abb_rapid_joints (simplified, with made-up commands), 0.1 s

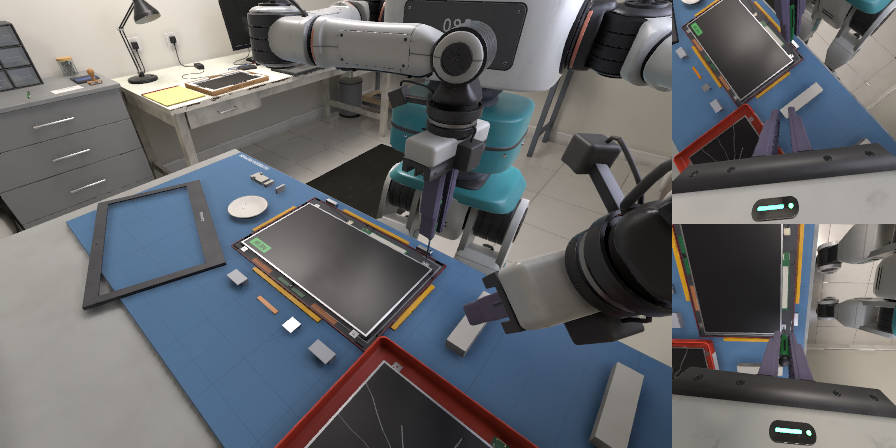R joints 93 -1 -90 93 -87 90 19, 354 87 98, 0 0 -100, -97 24 0, 13. L joints 82 41 -75 69 -69 101 -96, 493 212 119, -30 -40 -87, -80 60 0, 16. Torso joints 357. Base. Camera 793 226 443, -63 -48 -61, -59 80 -2
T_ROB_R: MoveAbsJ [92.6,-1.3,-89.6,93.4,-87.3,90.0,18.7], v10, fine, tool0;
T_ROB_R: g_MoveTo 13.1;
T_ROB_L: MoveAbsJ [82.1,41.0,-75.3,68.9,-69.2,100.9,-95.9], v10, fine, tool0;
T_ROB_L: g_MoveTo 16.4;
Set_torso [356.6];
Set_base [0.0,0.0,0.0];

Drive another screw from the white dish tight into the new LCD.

T_ROB_R: MoveAbsJ [92.1,-1.3,-90.2,93.5,-87.8,89.5,20.3], v30, fine, tool0;
T_ROB_R: g_MoveTo 0.0;
T_ROB_L: MoveAbsJ [82.1,40.9,-75.4,68.6,-69.2,101.0,-96.0], v20, fine, tool0;
Set_base [0.0,0.1,0.0];
